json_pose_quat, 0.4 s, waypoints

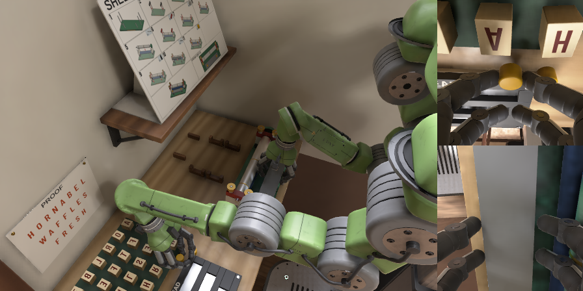R 309 -166 881, 7 0 -100, 100 -3 7, 51, tips 19 -34 146, 18 33 147, -18 33 146, -18 -34 147. L 466 206 859, -49 2 -87, -2 -100 -1, 17, tips 18 16 146, 18 -16 146, -18 -9 144, -18 10 144. Base. Camera 253 525 1678, 25 -66 -71, -93 -37 2
{"right": {"position": [0.309, -0.166, 0.881], "rotation": [0.025, 0.717, 0.696, 0.026], "gripper": 0.051, "thumb": [0.019, -0.034, 0.146], "index": [0.018, 0.033, 0.147], "middle": [-0.018, 0.033, 0.146], "ring": [-0.018, -0.034, 0.147]}, "left": {"position": [0.466, 0.206, 0.859], "rotation": [0.006, -0.968, 0.010, 0.253], "gripper": 0.017, "thumb": [0.018, 0.016, 0.146], "index": [0.018, -0.016, 0.146], "middle": [-0.018, -0.009, 0.144], "ring": [-0.018, 0.010, 0.144]}, "base": [0.000, 0.000, 0.000]}

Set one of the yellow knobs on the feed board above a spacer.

{"right": {"position": [0.339, -0.174, 0.940], "rotation": [0.046, 0.710, 0.701, 0.046], "gripper": 0.053, "index": [0.018, 0.035, 0.147], "middle": [-0.018, 0.034, 0.146]}, "left": {"position": [0.420, 0.170, 0.876], "rotation": [-0.028, -0.987, -0.071, 0.144], "gripper": 0.002, "thumb": [0.018, 0.009, 0.144], "index": [0.018, -0.006, 0.143], "middle": [-0.018, -0.006, 0.142], "ring": [-0.018, 0.007, 0.142]}}
